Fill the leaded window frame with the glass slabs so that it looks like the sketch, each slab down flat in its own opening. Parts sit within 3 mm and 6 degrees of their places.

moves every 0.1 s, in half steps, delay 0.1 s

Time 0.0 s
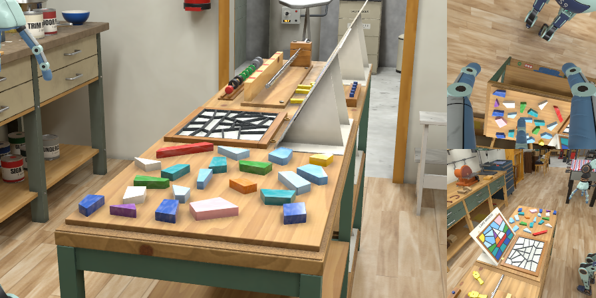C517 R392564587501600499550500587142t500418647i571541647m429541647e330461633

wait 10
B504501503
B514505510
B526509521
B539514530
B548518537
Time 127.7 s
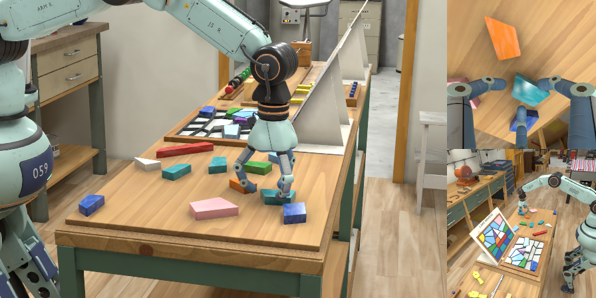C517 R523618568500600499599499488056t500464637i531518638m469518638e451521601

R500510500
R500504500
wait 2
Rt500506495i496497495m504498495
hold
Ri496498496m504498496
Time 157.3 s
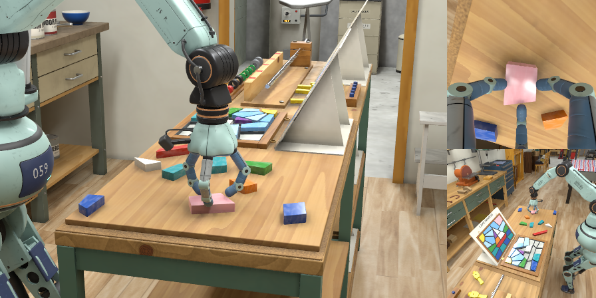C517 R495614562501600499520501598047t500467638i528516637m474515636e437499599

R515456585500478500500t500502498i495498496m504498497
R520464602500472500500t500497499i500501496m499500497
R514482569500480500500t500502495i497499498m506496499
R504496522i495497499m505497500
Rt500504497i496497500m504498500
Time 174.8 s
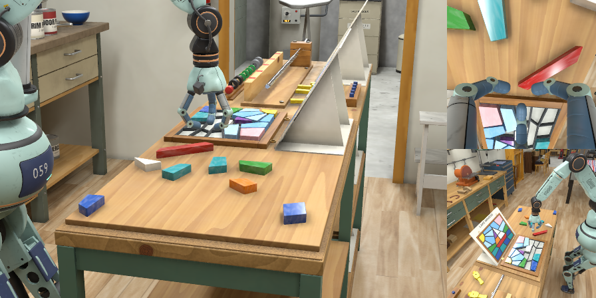C517 R486607643503600499425503566035t500470635i520512631m480512631e428480637

R409496412501510504500
R411502414501510504500
R417510419499508504500m499501500
R431520432498506502500
R447526449498506502500
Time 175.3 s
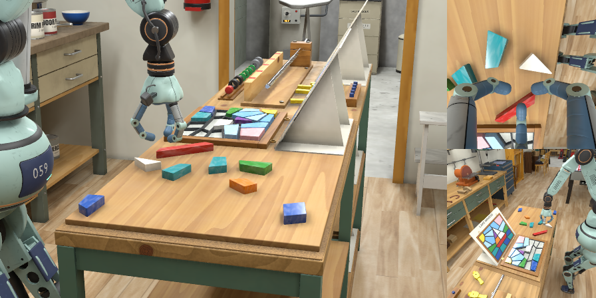C517 R463610621502600500430501572036t500473632i522513633m477513633e418473627

R467524470
R485520487
R495512495
R500506498
hold
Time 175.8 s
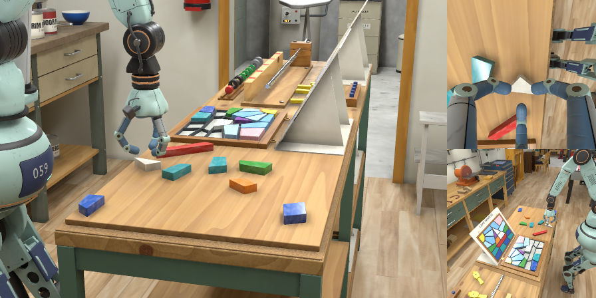C517 R458614616501600500432501573036t500473632i522513633m477513633e420475625

R500500500
hold
hold
R500512500
R500524500
R500528500
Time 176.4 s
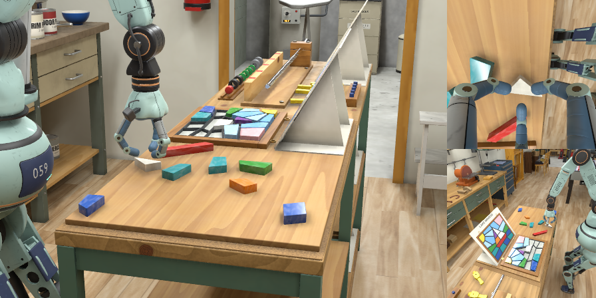C517 R458617616501600500431501573036t500473632i522513633m477513633e422476624

R500526500
R500516500500500498500
R500508500
hold
hold
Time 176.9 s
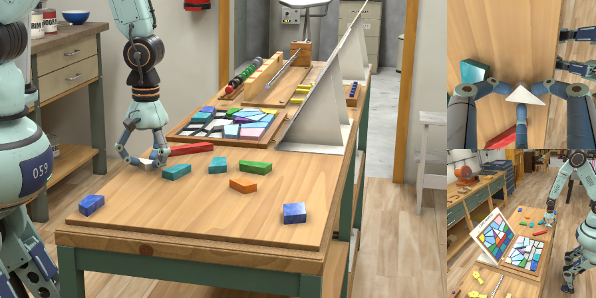C517 R458621616501600499431501573036t500473632i522513633m477513633e425478623

hold
Rt500505500i496498500m504497500
hold
Ri496498500m504497500
Rt500503500i496498500m505498500
Rt500498500i499500500m501500500
Rt500501498i495497497m505498497
Rt500505496i491495493m509495493
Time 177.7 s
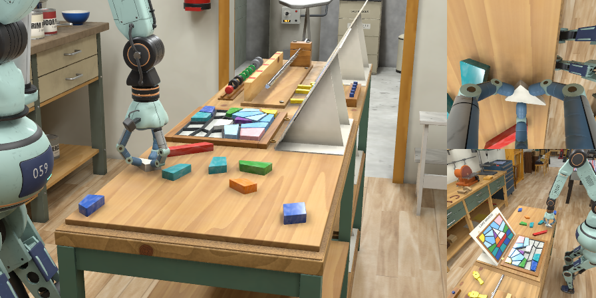C517 R458620616501600499431501573028t500477632i519511633m481511633e425478623

Rt500509495i487493491m513493491
Rt500508496
hold
hold
R504480507
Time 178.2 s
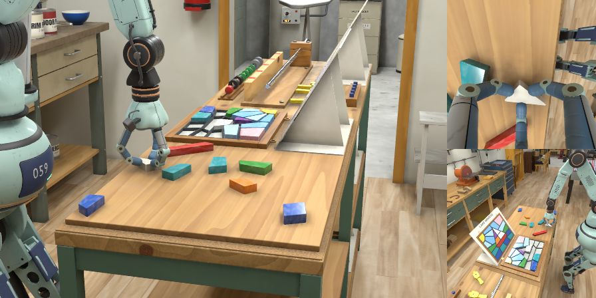C517 R458621616501600499431501573026t500478632i518509632m482510632e425478623

R512460518500504502500
R527452542500524500500
R543456565502548500500
R552466577502560500500
R550478578500562500500
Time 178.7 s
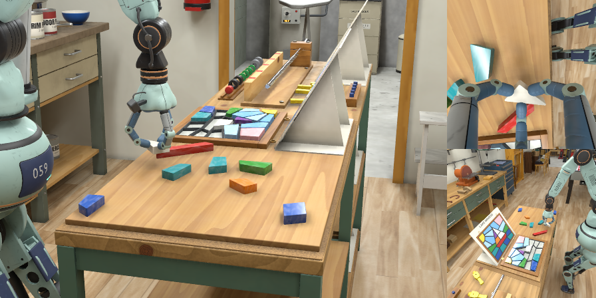C517 R465610627501600500451501587026t500478632i518509632m482510632e420474631

R550486576500566500500
R547490572502566500500
R547492570502566500500
R547494570502566500500
R546494568502566500500
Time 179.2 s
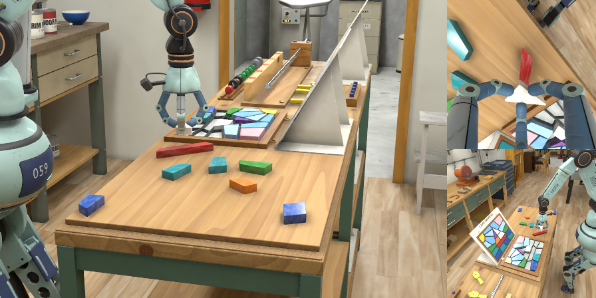C517 R478607647501600499511501599026t500478632i519509632m482510632e425478640

R544494567502564500500
R544494567502564500500
R544496567502564498500i487495492m511494493
R544496567500564498500
R546496568502566500500
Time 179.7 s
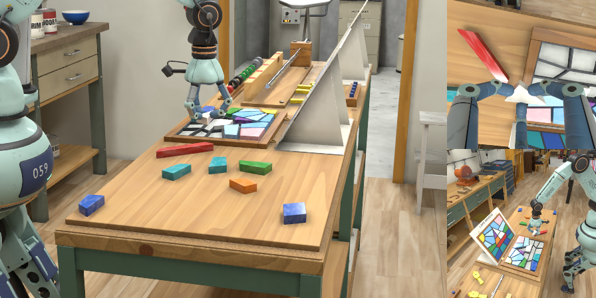C517 R491605666501600499566500575026t500478632i518509632m482510632e432484648

R549500570502566500500
R549504572502564500500
R550508576502564498500
R552514577500564498500
R546522568500554500500
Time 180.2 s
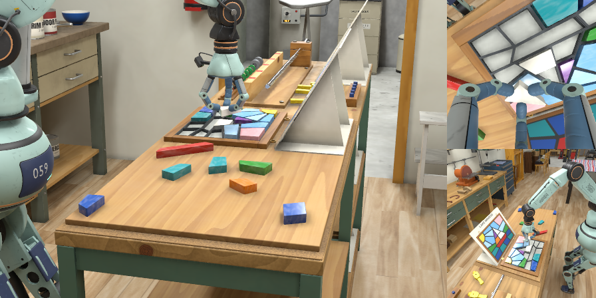C517 R504606686501600500597499523026t500478632i518509632m482510632e440495659

R535530554502542500500i486496492
R521528533502526498500
R511520514502512498500
R505510505
hold
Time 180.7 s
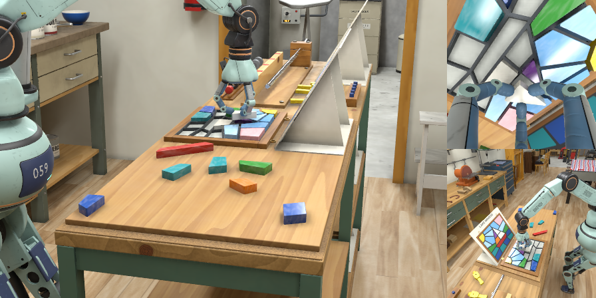C517 R511612696501600500600499495026t500479632i518510632m482510632e445504664

R500502500
hold
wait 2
R498502500
R498508500500502502500
R498510500
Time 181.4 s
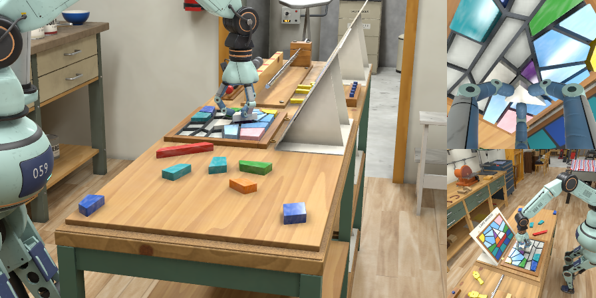C517 R511613696501600500600499495026t500479632i518510632m482510632e445504664

R500510498502502502500
R500510498
R500512500
R500510500
R500508500
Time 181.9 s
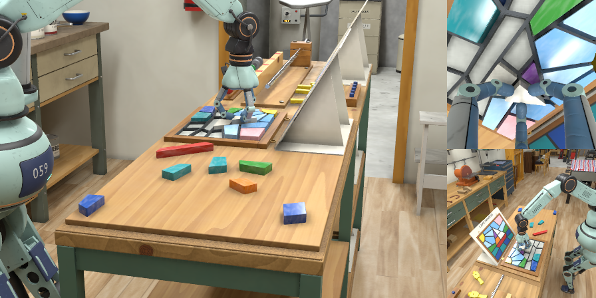C517 R511616696500600501600500494026t500479632i518510632m482510632e446506664

hold
R500502500
hold
hold
Rt500506497i490497495m508495496
R500498500t500502499i497499499m503499499
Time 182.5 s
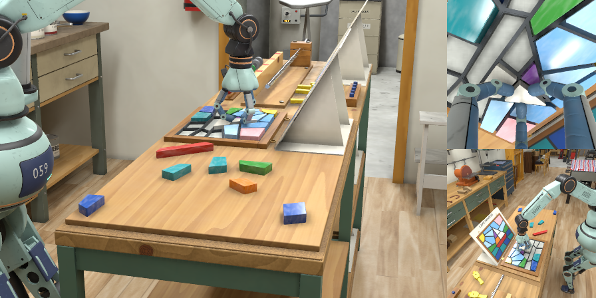C517 R511617696500600501600500494026t500479632i518510632m482510632e447506664

Rt500499500i501501500m499501500
R500496500t500497500i502501500m498501500
R500490500
R500484500i502501500
R500480500i502501500m499501500
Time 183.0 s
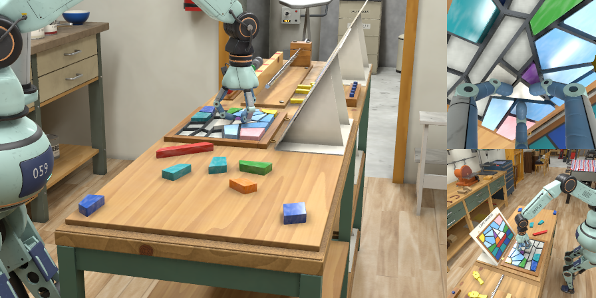C517 R511615696500600501600500494030t500476632i520511632m480511632e446505664

R500478500t500500501
R500484500i501501500
R500492500
R500496500
hold
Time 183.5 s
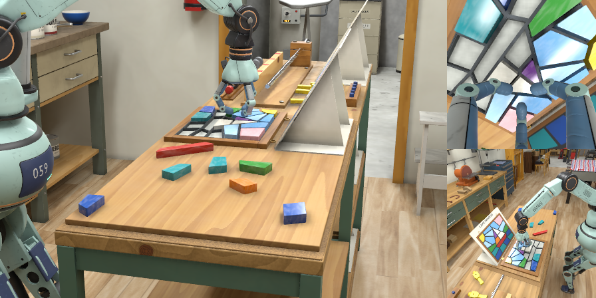C517 R511611696500600501600500494032t500476633i521512633m479512632e445503663

hold
R500500482500502500500t500494500i505503500m495503500
R500500461500506500500t500490503i508505503m491505503
R500498449500510500500
R499500443498510500500t500495502
